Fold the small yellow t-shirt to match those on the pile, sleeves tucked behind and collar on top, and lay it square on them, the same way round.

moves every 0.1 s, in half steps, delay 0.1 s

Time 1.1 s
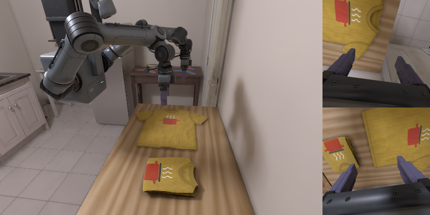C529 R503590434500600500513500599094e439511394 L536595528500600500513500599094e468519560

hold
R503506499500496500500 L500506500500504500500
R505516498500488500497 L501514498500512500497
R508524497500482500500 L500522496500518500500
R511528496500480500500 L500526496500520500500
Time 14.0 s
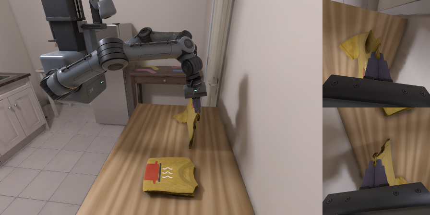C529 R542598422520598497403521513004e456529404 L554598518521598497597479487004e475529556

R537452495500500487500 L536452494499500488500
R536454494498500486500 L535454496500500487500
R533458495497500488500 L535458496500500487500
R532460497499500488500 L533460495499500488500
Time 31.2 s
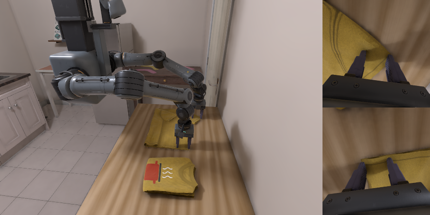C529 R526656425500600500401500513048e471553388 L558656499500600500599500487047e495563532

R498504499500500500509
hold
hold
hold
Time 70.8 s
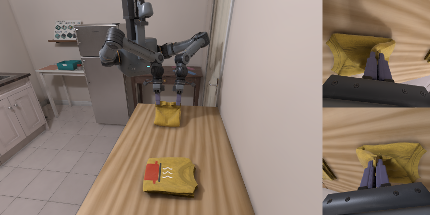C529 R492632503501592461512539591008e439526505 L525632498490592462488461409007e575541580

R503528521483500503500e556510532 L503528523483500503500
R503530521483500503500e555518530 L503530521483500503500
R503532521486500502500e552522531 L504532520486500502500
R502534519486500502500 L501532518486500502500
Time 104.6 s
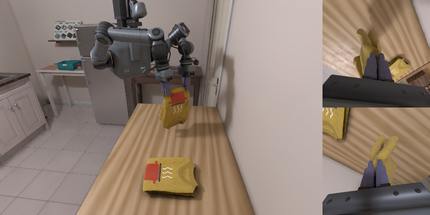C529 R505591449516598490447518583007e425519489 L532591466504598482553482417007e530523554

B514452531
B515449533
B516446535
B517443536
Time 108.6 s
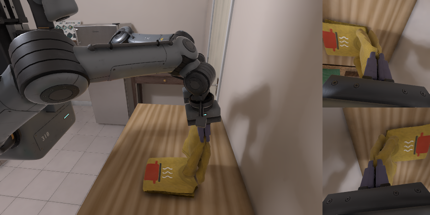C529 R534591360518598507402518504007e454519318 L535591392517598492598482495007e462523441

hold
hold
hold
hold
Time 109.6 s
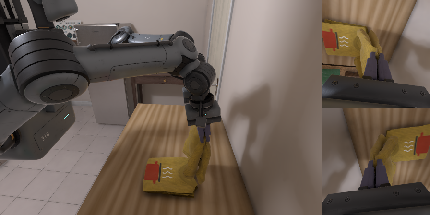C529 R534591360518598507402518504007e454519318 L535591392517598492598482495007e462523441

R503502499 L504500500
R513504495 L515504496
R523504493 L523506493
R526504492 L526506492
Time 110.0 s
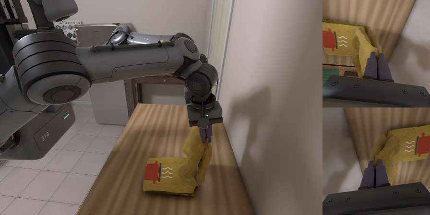C529 R536591359518598507402517504007e454520319 L537591391517598492598483495007e461522439

R524508491 L526508492
R523510493 L525510494e501512470
R523510493 L523510493500502500500e499510473
R520510496 L520510494e502512477
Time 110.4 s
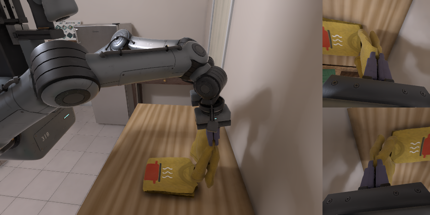C529 R542593358518598507402517504007e457524324 L543593389517598492598483494007e462526430

R519512493 L520512496
R515514496e512522508 L517514497
R512516499e512524508 L512516497
R510520498500502500500 L512518499
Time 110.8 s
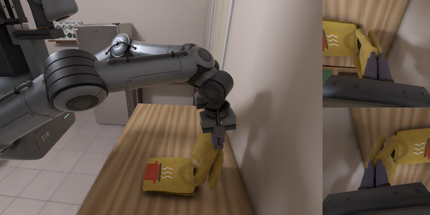C529 R545596357518598507402517504007e460529326 L547596388517598492598483494007e464530426

R510522498 L509522500
R510524498 L509524500
R509526500 L509526500
R506528501 L507526499
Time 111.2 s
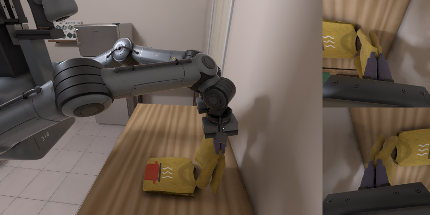C529 R547601356518598507402517505007e461531327 L549601388517598492598483494007e465533425

R504524500 L504524500
R503520499 L502522501
R496516500 L497516501
R487514500 L488514501
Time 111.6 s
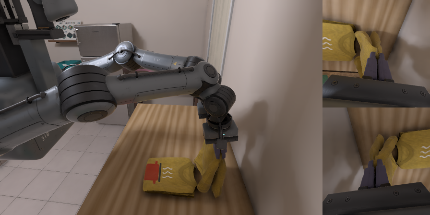C529 R547607357518598507402517505007e462534326 L549606388517598492598483494007e466536426

R480510500499500497500 L479512502499500497500
R473508501500500496500 L472510503500500496500
R468508503500498496500 L468508503500500496500
R466510502500498496500 L466508502500500496500
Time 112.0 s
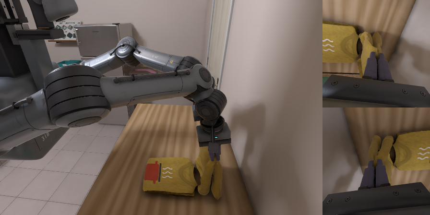C529 R542609357520598507402520505007e461532316 L544609388520598492598480494007e466532436

R465508504500500496500 L465508504500498496500
R463508503500500496500 L463508503500498496500
R460508501501500494500 L460508501500500496500
R457508502501500494500 L457508502499500493500
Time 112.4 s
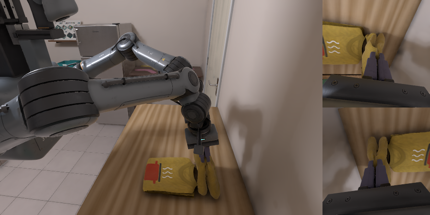C529 R535610357524597507403524505007e459530309 L537611389523597492597476494007e466529443

R455508501499498493500e484486464 L455508501499500493500
R455508501499498493500 L454508503499500493500
R455508501499500493500 L456510504500500491500
R457510502500500491500 L457510502500500491500
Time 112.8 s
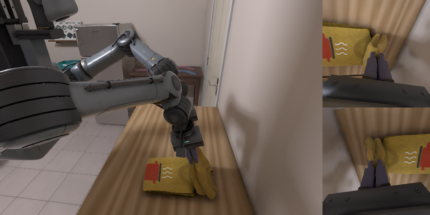C529 R525612358530595507404529505007e456528300 L527612389529595491595470494007e464527452

R459512503500500491500 L460510501499500493500
R463514503499500493500 L463514503499500493500
R466516502499500493500 L465516504500500491500
R467518500500500491500 L466518502500500491500
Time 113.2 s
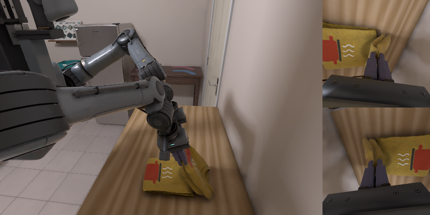C529 R516615358536593506407535505007e454527295 L518615390535593491593464494007e463526459

R469522501500500491500e495500487 L467522500500500491500
R471524502500500491500e497500492 L471526502500500491500
R471526502498498490500 L472528503500500491500
R471528502498498490500 L471528502500500491500
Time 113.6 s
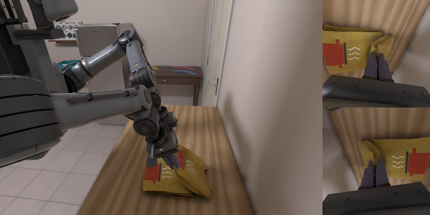C529 R509620358542590506409542505007e453528292 L511620390542590491590458494007e463527461

R471528502501500489500 L471528502500500491500e503502495
R473528501501500489500 L473526501500498491500
R475526502500500491500 L475526502500498491500
R475524502499500493500 L475524502500500491500
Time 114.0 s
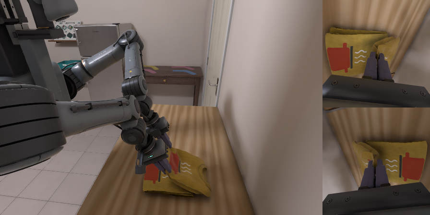C529 R503626359549587506413549505007e454530292 L505626390548587491587451495007e463528460

R475522502499500493500 L475522502500500491500
R475520502499500493500 L477520503499500493500
R476518500499500493500 L477520503501500494500
R478518501499500493500 L477518503501500494500
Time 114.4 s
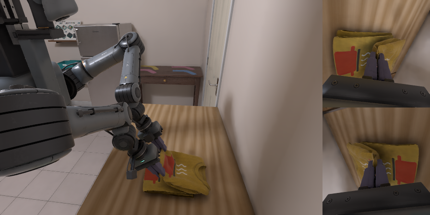C529 R497631359554584505416554504007e456532293 L500631391553584490584446495007e465530459

R478518501499500493500e508502517 L478518501499500493500
R479518502501500494500e507502519 L479518502499500493500
R479516502501500494500 L479516502501500494500
R479514502499500493500 L479514502500500496500
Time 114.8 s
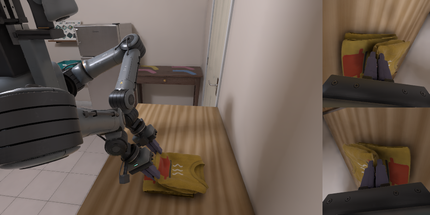C529 R493635359558581505419558505007e457533297 L495635391558581490581442495007e466532455

R480514500499500493500 L479516502500500496500e504502478
R482516501 L481516502500500496500
R482514501500500496500 L485514500500500496500
R484512501500500496500 L484512501500500496500
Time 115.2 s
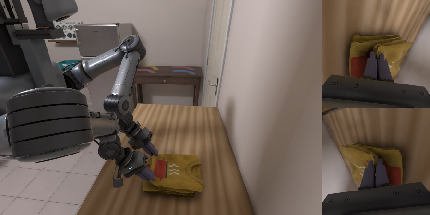C529 R489638359561579505421561504007e459535301 L491638391560579490579439495007e467532450

R486510502500500496500 L486510502500500496500
R494506499
hold
L500500500
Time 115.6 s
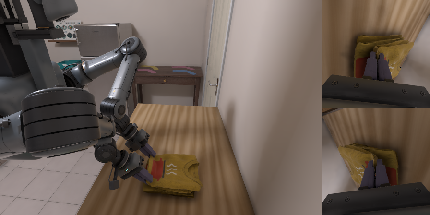C529 R486640360563577505423563504007e461536304 L488640392562578490578437495007e468534447

hold
hold
hold
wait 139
R495500502499498497500 L497500503499500497500
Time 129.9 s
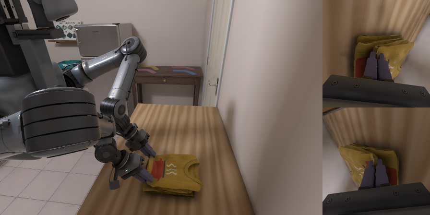C529 R486640360563577505423563504007e461536304 L488640391562578490578437495007e468534447

R492502503500498496500 L492502503
R488506503502500496500 L487506505498502495500
R488506503502498496500 L487506505498502495500
R485508504503498495500 L488508503497502497500
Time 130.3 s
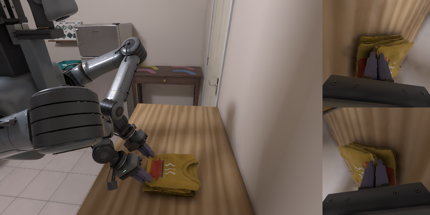C529 R484641360565576506424565504007e462537306 L486641392564576488576435495007e468535446

R488508503 L488508501497502497500
R490510502502498496500 L488510501
R492508498 L492508498499500497500
R495506497 L496506500
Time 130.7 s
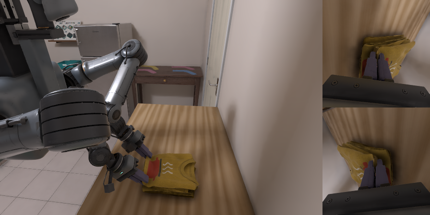C529 R482643361567574508426567504007e463539310 L484642392566574486574433495007e469536443

R498502499
hold
hold
hold
hold
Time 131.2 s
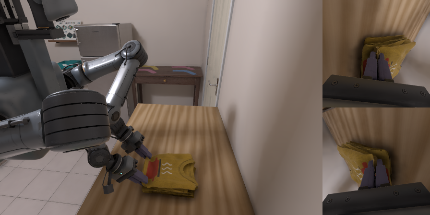C529 R482643361567574508426567504007e463539310 L484643393566574486574433495007e469537442

R500500500500500500517 L500500500500500500517
hold
hold
hold
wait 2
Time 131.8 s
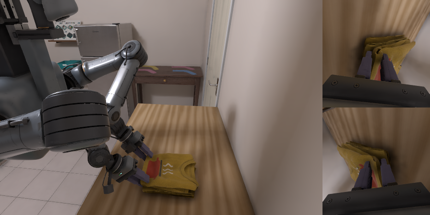C529 R482643361567574508426567504024e463539310 L484643393566574486574433495024e469537442

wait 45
R496500500502498501500 L496500500499502502500
R491498500 L491500500497502501500
R487498499504498500500 L488498501497502501500
R485498500504496502500 L485498504497504503500
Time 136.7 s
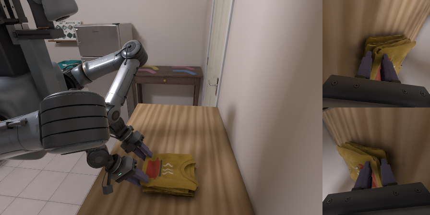C529 R481643361567574509426567504024e463539309 L483643393566574485574433495024e469537443

R483496499503496503500 L483496503497504503500
R484494501505498504500e493488486 L483494503497502505500e495488511
R481492498503498508500 L481490502498502508500
R479488497501498512503 L480486504499500511504
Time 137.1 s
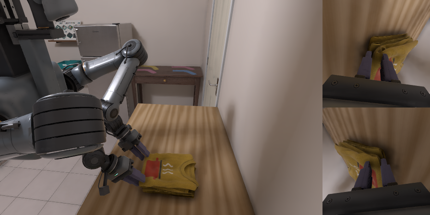C529 R477642361565575513424565504024e462538306 L479642393563575482576435495024e469536446

R479482497501500518500 L480482506499500517500
R480476495501502522507 L480476504501500522507
R485470495500500524500 L486470507504500524500
R490464493500500524505 L490464508503500526512
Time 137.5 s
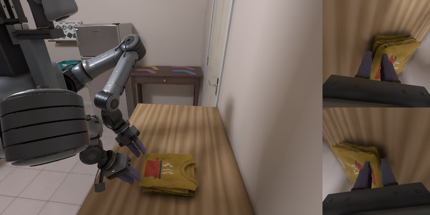C529 R473638360555582514417555505031e458534298 L475638394554582481583445495024e466531455

R493456490501502527500 L493458510503500526500
R496452489498502528505 L497452512505498527505
R498452486496500527500 L499450513505498527500e467472547
R496452485497500525506 L501452516504498524506e467474542
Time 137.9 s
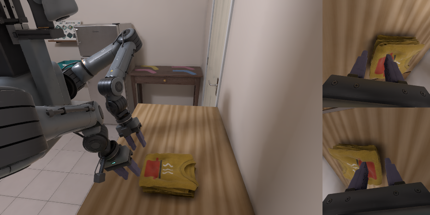C529 R471629358538592513408538505041e450528286 L473629396537592485592462494041e460526468

R499454484499502522500 L502456519505498522500
R502458481498502519505e472480480 L505458518504500520505
R506462478496500518500 L509460519503500517500
R507464479497500516505 L510464522504498515505
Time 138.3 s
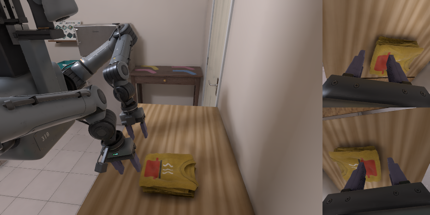C529 R471619354522597511403522505052e442523279 L474619400521597488597478494052e454521476

R509466480498502514500 L510466520505498513500
R510470478497502512503 L511470518506500511503
R509474480498500510500 L511474518505500509500
R508478484498500508500 L510478516503500508500
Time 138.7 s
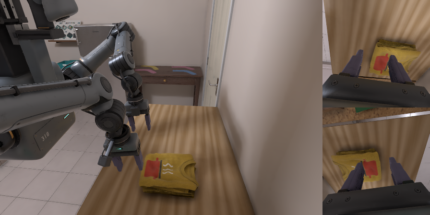C529 R473611349512599509401511505060e439521276 L476611405510599491599489494060e451519480

R504488491 L505488509502500505500
R502496496499500502500 L503496503
hold
hold
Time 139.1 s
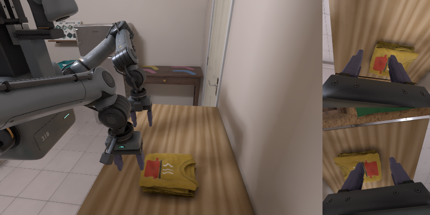C529 R474608347508599508400507505060e438521276 L477608407507600493600493494060e450518481

hold
hold
hold
hold
